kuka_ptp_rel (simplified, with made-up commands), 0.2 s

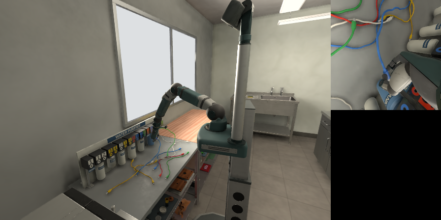R joints 22 62 85 14 -100, 612 -262 124, 11 -69 -72, 36 70 -61, 1, tips 18 36 106, 18 59 107, 7 45 63. Torso joints 794. Base. Camera -1 1002 768, 36 -90 -25, -93 -37 -4

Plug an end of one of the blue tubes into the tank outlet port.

PTP_REL {A1 1.15, A2 -1.53, A3 0.70, A4 1.10, A5 -8.41}
GRIP(0.0)
